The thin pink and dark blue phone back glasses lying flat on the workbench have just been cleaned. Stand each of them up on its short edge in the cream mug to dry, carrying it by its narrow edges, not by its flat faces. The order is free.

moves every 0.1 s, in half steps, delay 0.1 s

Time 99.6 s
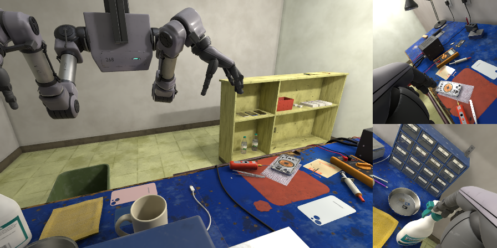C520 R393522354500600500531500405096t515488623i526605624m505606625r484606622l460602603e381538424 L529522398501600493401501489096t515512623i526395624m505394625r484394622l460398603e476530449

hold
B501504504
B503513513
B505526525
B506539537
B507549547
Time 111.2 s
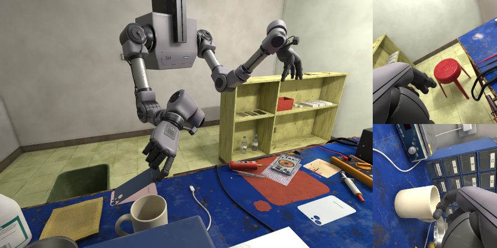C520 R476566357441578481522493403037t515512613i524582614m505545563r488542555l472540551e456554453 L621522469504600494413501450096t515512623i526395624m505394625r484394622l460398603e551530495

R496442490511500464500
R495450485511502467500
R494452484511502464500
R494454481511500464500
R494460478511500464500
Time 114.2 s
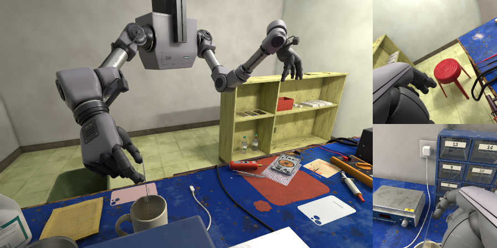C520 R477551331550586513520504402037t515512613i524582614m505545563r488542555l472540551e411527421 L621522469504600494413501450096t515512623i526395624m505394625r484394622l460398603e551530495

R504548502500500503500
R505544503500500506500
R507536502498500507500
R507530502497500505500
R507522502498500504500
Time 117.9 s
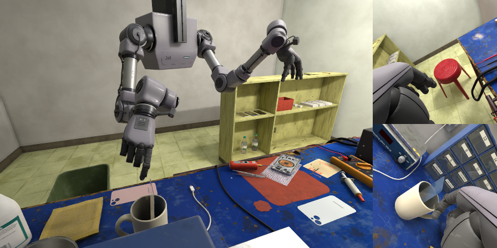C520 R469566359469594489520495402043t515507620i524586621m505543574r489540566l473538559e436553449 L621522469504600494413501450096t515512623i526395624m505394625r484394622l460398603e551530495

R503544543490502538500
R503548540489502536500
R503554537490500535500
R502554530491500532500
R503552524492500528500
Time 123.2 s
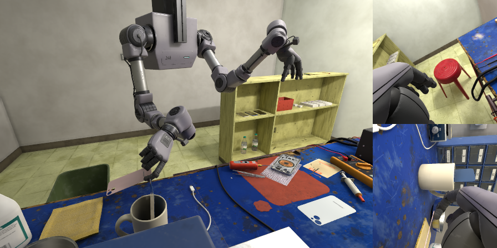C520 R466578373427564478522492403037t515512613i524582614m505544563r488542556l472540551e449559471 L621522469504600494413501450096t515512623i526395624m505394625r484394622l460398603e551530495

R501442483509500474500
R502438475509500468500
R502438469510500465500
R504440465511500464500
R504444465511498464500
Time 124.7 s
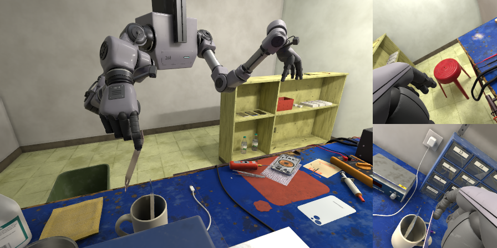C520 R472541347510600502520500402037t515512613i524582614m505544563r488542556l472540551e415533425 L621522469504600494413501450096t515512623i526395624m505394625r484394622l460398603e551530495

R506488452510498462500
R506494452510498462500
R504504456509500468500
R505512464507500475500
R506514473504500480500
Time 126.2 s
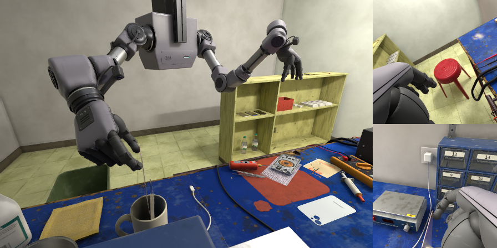C520 R477544331551585514522503402037t515512613i524582614m505544563r488542556l472540551e410524419 L621522469504600494413501450096t515512623i526395624m505394625r484394622l460398603e551530495

R500532500
R501540502
R500546500
R499550498502500499500
R496548498
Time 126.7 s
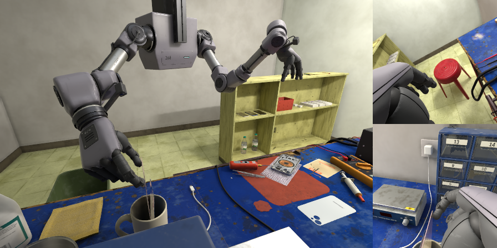C520 R477553331551585514522503402037t515512613i524582614m505544563r488542556l472540551e411528421 L621522469504600494413501450096t515512623i526395624m505394625r484394622l460398603e551530495

R496544498502500496500
R494538500502500493500
R493532498502502493500
R493522498
R496516498500500497500
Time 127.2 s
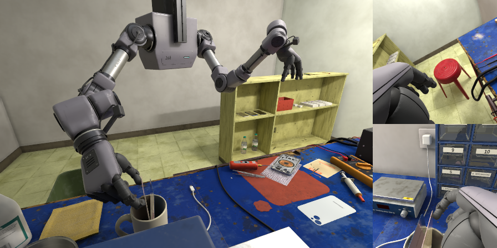C520 R476564331555582516522504402037t515512613i524582614m505544563r488542556l472540551e412530423 L621522469504600494413501450096t515512623i526395624m505394625r484394622l460398603e551530495

R496510498502500496500
R499504498
R499500498500500500500
R500500500
hold
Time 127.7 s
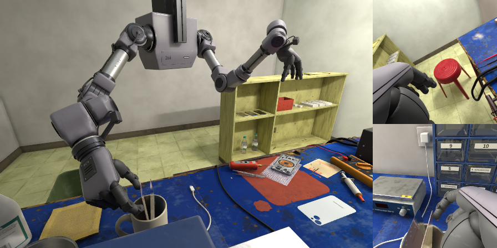C520 R475567330556581516522504402037t515512613i524582614m505544563r488542556l472540551e413531424 L621522469504600494413501450096t515512623i526395624m505394625r484394622l460398603e551530495

Rt500505499i500494499r500501500
Rt500502500i500498500
Rt500500501i500500501r500499500
Rt500499501i500501501r500499500
Rt500498502i500502502
Rt500496504i500503504m500499503r500499503l500499502
Rt500494509i500506509m500500506r500499505l500499504
Rt500492509i500503508m500500506r500499507l500499504
Ri500504505m500500506r500499506l500499505
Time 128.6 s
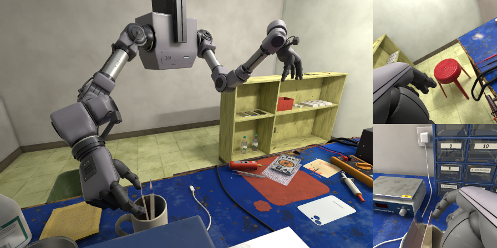C520 R475567330556581516522504402043t515507619i524587621m505544566r488541558l473539553e412531424 L621522469504600494413501450096t515512623i526395624m505394625r484394622l460398603e551530495

Rm500499505r500500505l500499504
Rr500500503l500499504
Rm500500502
R500498500
R500490500
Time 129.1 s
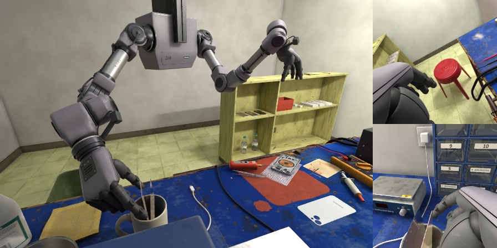C520 R475567330556581516522504402050t515502625i525591626m505543573r489540566l473537559e412531424 L621522469504600494413501450096t515512623i526395624m505394625r484394622l460398603e551530495

R497478500
R493464501
R490452504
R485436510
R480430520
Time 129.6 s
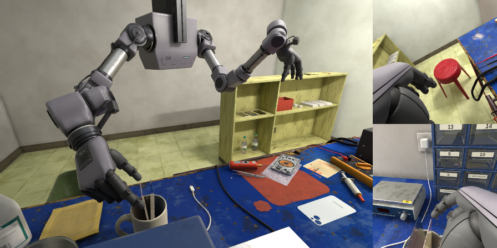C520 R474559331556581516522504402051t515502625i525591626m505543574r489540566l473537560e408527423 L621522469504600494413501450096t515512623i526395624m505394625r484394622l460398603e551530495

R479438531
R480452538
R485464537
R489478530
R496490520
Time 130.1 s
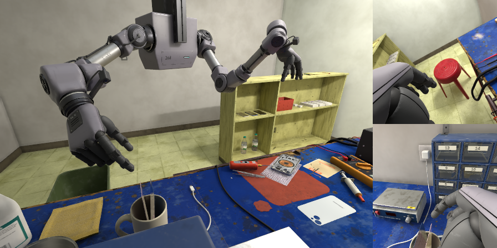C520 R469544339556581516521504402051t515502625i525591626m505543574r489540566l473537560e389512424 L621522469504600494413501450096t515512623i526395624m505394625r484394622l460398603e551530495

hold
hold
hold
hold
hold
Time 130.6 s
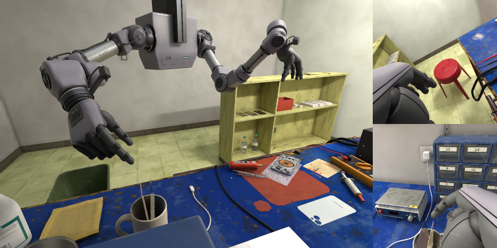C520 R468543341556581516522504402051t515502625i525591626m505543574r489540566l473537560e385506424 L621522469504600494413501450096t515512623i526395624m505394625r484394622l460398603e551530495

hold
hold
hold
hold
hold
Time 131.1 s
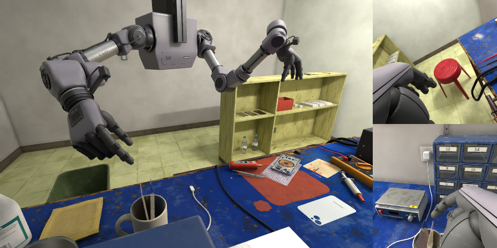C520 R468543341556581516522504402051t515502625i525591626m505543574r489540566l473537560e385506424 L621522469504600494413501450096t515512623i526395624m505394625r484394622l460398603e551530495

hold
hold
hold
hold
hold
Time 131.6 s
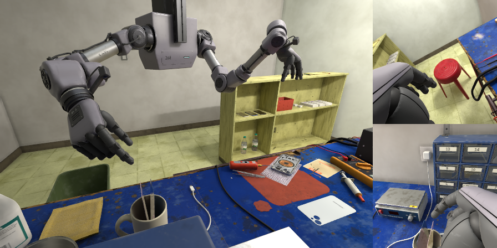C520 R468543341556581516522504402051t515502625i525591626m505543574r489540566l473537560e385506424 L621522469504600494413501450096t515512623i526395624m505394625r484394622l460398603e551530495

done
